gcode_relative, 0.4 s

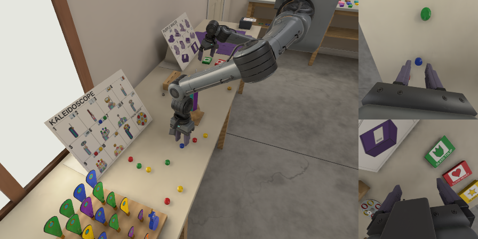R 479 -204 93, 16 -10 -98, -56 -83 -1, 94. L 355 533 45, 0 0 -100, 97 -25 0, 38. Base. Camera 106 1159 778, 29 -68 -67, -92 -38 -1

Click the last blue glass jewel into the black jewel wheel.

T2 G91 G1 X0.1 Y1.6 Z-2.2 A0.0 B-0.1 C-0.7 S37.9
